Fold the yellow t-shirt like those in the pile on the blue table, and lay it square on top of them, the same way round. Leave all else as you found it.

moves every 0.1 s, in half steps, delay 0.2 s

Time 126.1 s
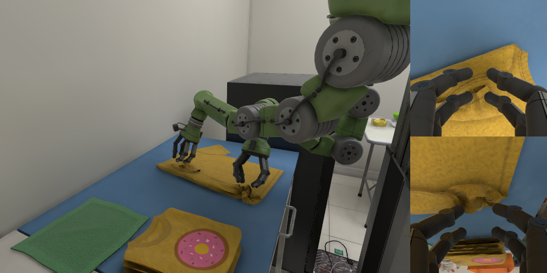C521 R534608425473587458584500445036t518474646i518526647m482526646r482474646e624587443 L471609472459590487450490586019t518518645i518483645m482483645r482518645e540551412

R506496498 L494506470496492496500
R506498498502500500500 L499510478496492498500
R506498498504500498500 L505516484496494498500
R508500500504500496500 L511520489496494498500
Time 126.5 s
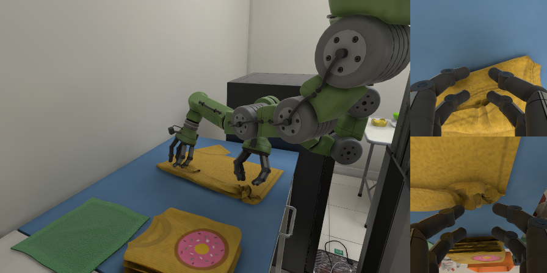C521 R535606426473587458584500445036t518474646i518526647m482526646r482474646e624587443 L469611467463591482444494583024t518520647i518480647m482480647r482520646e538550410

R510500503504500496500 L514520493496494498500
R510504503 L518514497
R508504500 L522502501500498500500
R508504500502500500500 L526496506
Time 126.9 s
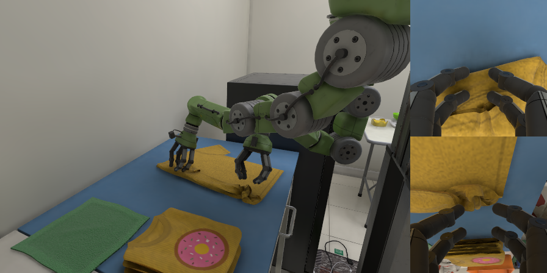C521 R536605427475588461584500445036t518474646i518526647m482526646r482474646e623586444 L470615467466591478441497580024t518520647i518480647m482480647r482520646e536549413

R510504503 L528496508
R510506503502500498500 L529496510
R508506502502500498500 L529494510
R508506504 L530494508
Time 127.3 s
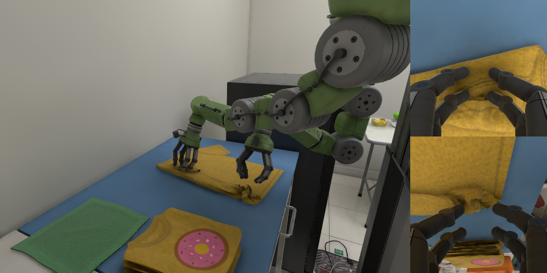C521 R538605428475589461584500445036t518474646i518526647m482526646r482474646e625586443 L473616471466591478440497580024t518520647i518480647m482480647r482520646e537547416

R510506505502500500500 L528496506502504502500
R510506503 L528496506
R510506503502500498500 L528494504504504502500
R510506505 L528494504504504502500
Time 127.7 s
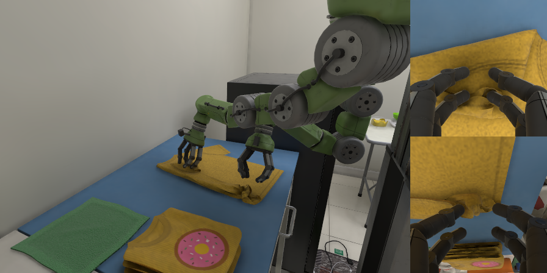C521 R539606430475589462584500445036t518474646i518526647m482526646r482474646e626586443 L478616475465591479441496581024t518520647i518480647m482480647r482520646e539545419

R510506505 L528496504504504502500
R510504505502500500500 L526496506504504500500
R510506505e464516504 L526496506506506500500e483472517
R510506503502500498500e466514504 L528496508508506502500e493486514
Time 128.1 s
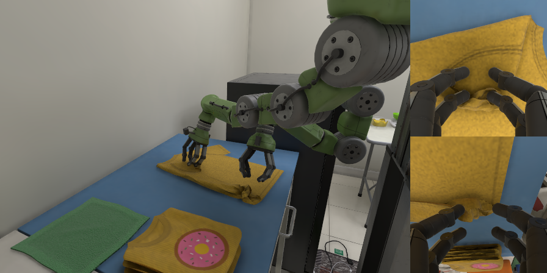C521 R540606431476590463584500445036t518474646i518526647m482526646r482474646e627586442 L482615480463591481443494582024t518520647i518480647m482480647r482520646e541545420

R508506502 L529498510508504502500e495494510
R510504503 L527496512508504502500
R510506503502500500500 L523498509508506500500
R508506502 L522498505508506500500
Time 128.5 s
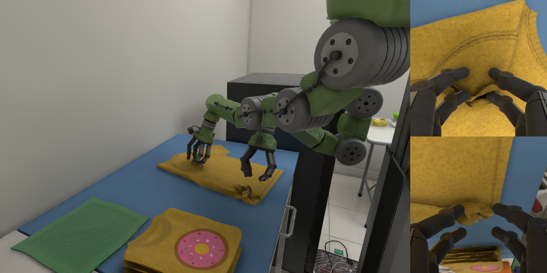C521 R542607433477590464584499445036t518474646i518526647m482526646r482474646e627587442 L487616485462592488446489583024t518520647i518480647m482480647r482520646e545547420

R506506500502500498500 L518496501508506500500
R504504498 L514488499506504500500
R502504496 L512480499504504500500
R502504498 L510472497502506502500
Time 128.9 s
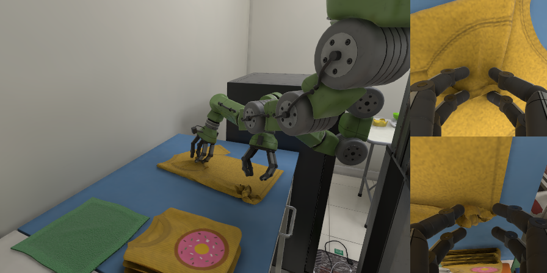C521 R543607435477591464584499445036t518474646i518526647m482526646r482474646e628587442 L490615488461592494449484585024t518520647i518480647m482480647r482520646e547549419

L506468494502506502500
R504504496 L504476492
L504490492
hold
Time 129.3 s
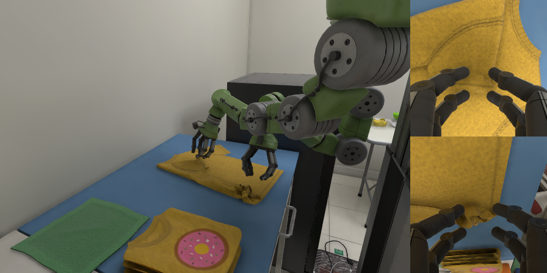C521 R543607435478591464584499445036t518474646i518526647m482526646r482474646e628587442 L491610489461592497452482586024t518520647i518480647m482480647r482520646e548550417

hold
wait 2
R509500513506502496500t500502499i500496499m500496499r500503499 L492484463500502498500
R516494531510506493500t500505499i500491498m500491498r500509498 L480470435498504494500
R518492539511508491500t500501500i500498500m500498500r500502500 L477464420499506492500
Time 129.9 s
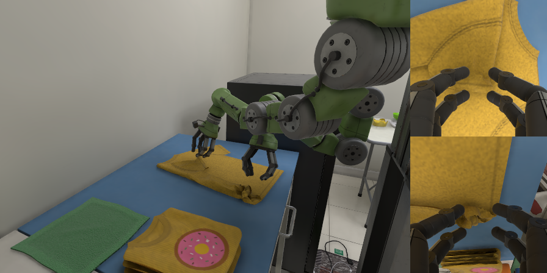C521 R543607435478591464584499445036t518474646i518526647m482526646r482474646e628587442 L491609489461592497452483586024t518520647i518480647m482480647r482520646e548550417

R516492539511506491500t500504500i500493499m500494499r500507499 L481468421498506494500t500501500r500501500
R515492543513506491500t500499501i500503501m500503501r500497501 L487474423498504494500
R515492545513508491500i500502501 L492480427496504494500e478512473
R513494545511508491500r500496501 L496486430496506494500
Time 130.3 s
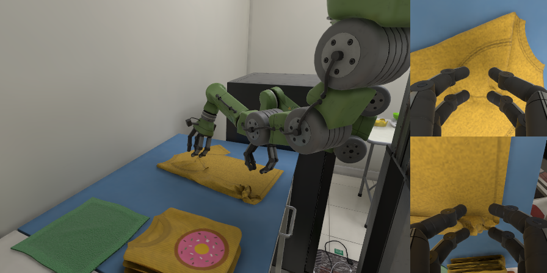C521 R546605443482594472581498442027t518478646i518521646m482520646r482480645e627583441 L486603476465594498454485588024t518520647i518480647m482480647r482520646e547555407

R509494547510508493500 L498494432496506494500i500499499m500499499
R503496550510510493500i500501500 L504500428496506494500
R495494554510510493500i500499500m500499500 L513500427496506496500i500499500m500499500
R484494559510510493500t500501500i500501500 L525502425496508496500
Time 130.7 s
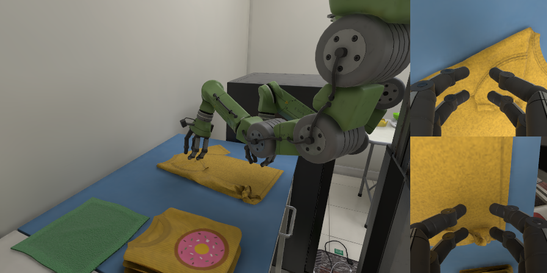C521 R549602454487597479578497437029t518477646i518522647m482523646r482477646e626575440 L485600462469595498457488590025t518521647i518480647m482480647r482521646e547559397

R476494563508510495500i500501500 L531504424496508496500t500501500i500499500m500499500r500501500
R470494566508510495500i500501500 L539506424496508496500
R468494568510510495500i500499500 L543506425496506496500
R466494566510510495500r500501500 L549506429494506496500
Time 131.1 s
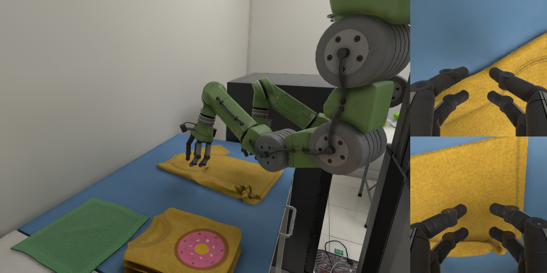C521 R544601468491599486572497431029t518478646i518523647m482522646r482477646e616569443 L490600445472596498462491592027t518521647i518479647m482479647r482521646e553565383

R466496562510510495500 L552508435494508494500
R468498558508512495500 L558510441496508496500
R471500554508512495500 L559512448496506498500
R471500552508510497500 L567518448496506498500
